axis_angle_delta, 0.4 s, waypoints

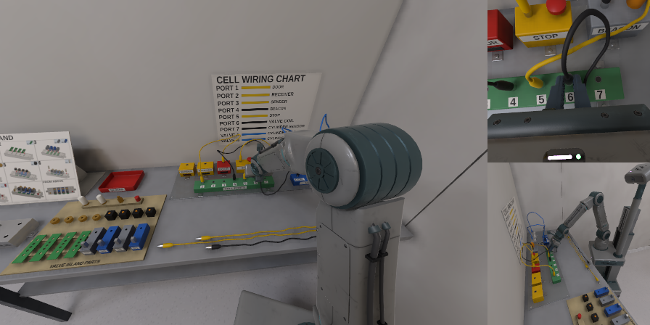R 576 260 66, 56 20 -80, 33 -94 0, 13. Base. Head 14 37. Camera 7 171 579, 77 20 -61, 25 -97 0

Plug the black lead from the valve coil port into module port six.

position: 0.0 0.0 -1.4; rotation: -0.37 0.93 -0.06 0.4; gripper: 0.0
base: 0.0 0.0 0.0
head: 0.0 0.1
